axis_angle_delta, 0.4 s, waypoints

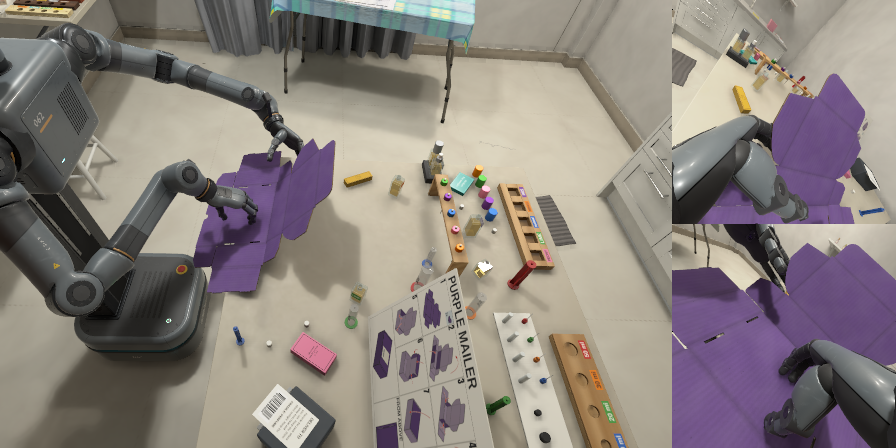R 491 -33 27, 2 0 -100, 99 17 2, 56, tips 17 10 124, 27 82 125, 6 82 124, -16 84 121. L 631 107 114, -12 -96 -23, -96 5 28, 80, tips 16 2 123, 28 -94 125, 6 -95 124, -17 -95 121. Base. Camera 719 -745 941, 6 60 -80, 100 -2 6

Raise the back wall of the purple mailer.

right position: -0.1 -0.2 -1.6; rotation: -0.24 0.97 0.01 3.0; gripper: 6.1; thumb: 0.0 -0.1 0.0; index: 0.0 0.4 0.0; middle: 0.0 0.6 0.1; ring: 0.0 0.0 0.0
left position: -3.7 0.1 0.3; rotation: 0.06 -1.00 -0.04 12.9; gripper: 7.9; thumb: 0.0 -0.1 0.0; index: 0.0 0.1 0.0; middle: 0.0 0.1 0.0; ring: 0.0 0.0 0.0
base: 0.0 0.0 0.0
